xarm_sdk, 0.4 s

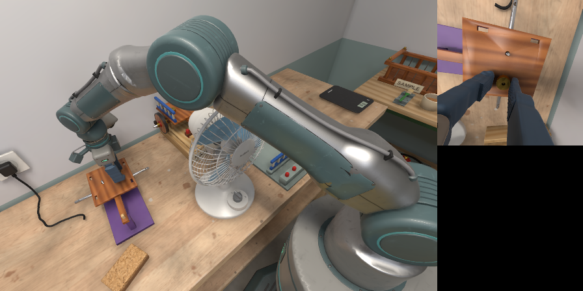R 711 217 109, 11 -5 -99, 92 -36 12, 32. Base. Camera 134 322 658, 49 -52 -70, -75 -66 -4
arm.set_servo_cartesian([711.3, 216.7, 109.1, 173.2, 0.2, 68.6])
arm.set_gripper_position(302)
base.move(0.0, 0.0, 0.0)

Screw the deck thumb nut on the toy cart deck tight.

arm.set_servo_cartesian([711.8, 232.0, 111.8, 173.4, 0.3, 124.0])
base.move(0.0, -0.1, 0.0)
